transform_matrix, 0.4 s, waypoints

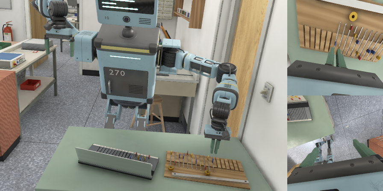R 365 -293 1170, 0 0 -100, 0 -100 0, 110. L 507 493 816, 0 1 -100, -3 -100 -1, 8. Base. Camera 1640 227 1477, -93 -7 -35, -10 99 8
right matrix: 1.000 0.000 0.002 0.365 0.000 -1.000 0.000 -0.293 0.002 0.000 -1.000 1.170; gripper: 0.110
left matrix: 1.000 -0.026 0.003 0.507 -0.026 -1.000 0.006 0.493 0.002 -0.006 -1.000 0.816; gripper: 0.008
base: 0.000 0.000 0.000

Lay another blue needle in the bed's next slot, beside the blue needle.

right matrix: 1.000 0.000 0.002 0.365 0.000 -1.000 0.000 -0.293 0.002 0.000 -1.000 1.171
left matrix: 1.000 -0.025 0.003 0.513 -0.025 -1.000 0.009 0.495 0.003 -0.009 -1.000 0.775; gripper: 0.009
